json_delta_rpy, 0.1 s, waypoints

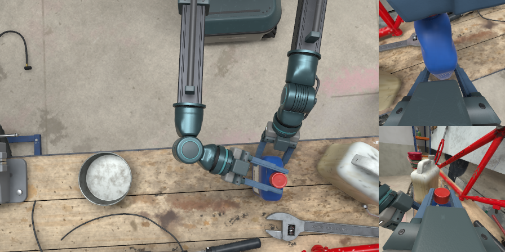R 937 -36 220, 36 91 -20, 93 -37 0, 38. L 901 -33 92, 65 -18 -74, -26 -96 0, 58. Camera 864 -246 1135, -8 0 -100, 6 100 0

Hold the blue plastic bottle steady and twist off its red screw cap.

{"right": {"position": {"x": -0.1, "y": 1.8, "z": -1.1}, "rotation": {"roll": 0.0, "pitch": -0.2, "yaw": 10.5}, "grip": 0.36}, "left": {"position": {"x": 0.1, "y": -0.2, "z": -0.2}, "rotation": {"roll": -0.1, "pitch": -0.4, "yaw": -0.2}, "grip": 0.60}}
